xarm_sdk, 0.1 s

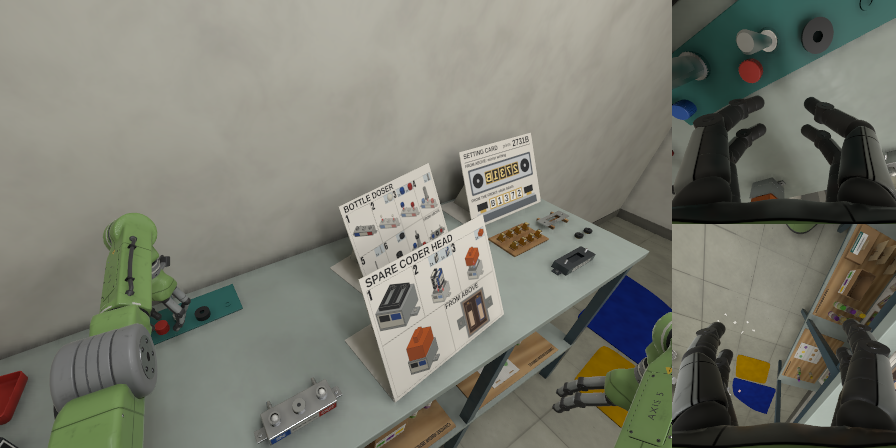R 403 -466 970, 0 0 -100, 57 82 0, 126, tips 18 -74 147, 18 74 147, -18 74 147, -18 -74 147. L 579 455 954, -8 -2 -100, 9 -100 1, 44, tips 18 30 147, 18 -30 147, -18 -30 146, -18 30 147. Base. Head 4 36. Camera 122 7 1603, 81 6 -59, 7 -100 0
right.set_servo_cartesian([402.6, -466.5, 970.1, 179.9, 0.0, 145.1])
right.set_gripper_position(850)
right.move_thumb(18.4, -73.9, 146.7)
right.move_index(18.4, 73.7, 146.7)
right.move_middle(-18.4, 73.7, 146.7)
right.move_ring(-18.4, -73.7, 146.7)
left.set_servo_cartesian([578.9, 454.6, 953.8, 179.5, 4.7, 5.1])
left.set_gripper_position(294)
left.move_thumb(18.3, 29.7, 146.8)
left.move_index(18.4, -30.0, 146.7)
left.move_middle(-18.4, -29.6, 146.3)
left.move_ring(-18.4, 29.7, 146.5)
base.move(0.0, 0.0, 0.0)
head.move(4.0, 36.0)

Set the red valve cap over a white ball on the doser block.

right.set_servo_cartesian([402.4, -466.3, 969.5, 179.9, -0.2, 145.1])
right.move_index(18.4, 73.6, 146.7)
right.move_middle(-18.4, 73.6, 146.7)
right.move_ring(-18.4, -73.6, 146.7)
left.set_servo_cartesian([590.7, 491.1, 940.7, 179.9, 0.7, 19.2])
left.set_gripper_position(296)
left.move_index(18.4, -30.4, 146.1)
left.move_middle(-18.4, -29.7, 146.3)
left.move_ring(-18.4, 29.8, 146.5)
base.move(0.1, -0.1, 0.0)
